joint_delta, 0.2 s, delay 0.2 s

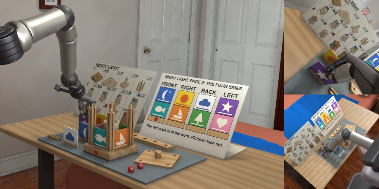R joints 113 -2 17 90 -119 -27 128, 571 -57 78, 0 0 -100, 98 -17 0, 0, tips 13 32 104, 20 45 106, 5 45 105, -8 34 53. Torso joints 822. Base. Camera -740 -1174 526, 83 52 -20, 54 -84 4

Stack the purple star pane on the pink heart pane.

R508499500505508502495499t501507498i499495498m500496499r500500497 B500500500
